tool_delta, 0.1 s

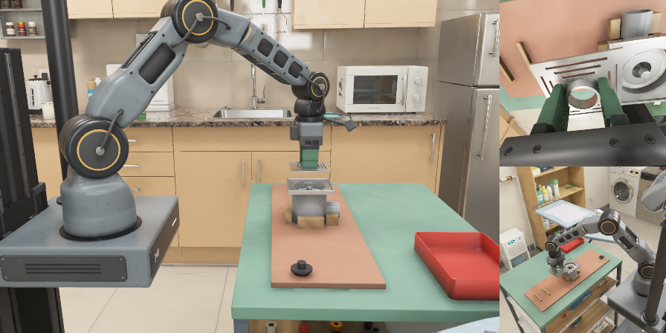R 146 263 1081, 0 100 0, 0 0 -100, 39. Base. Camera 399, 0 25 97, 100 1 0

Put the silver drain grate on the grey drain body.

R497549491500500503489 B500500500
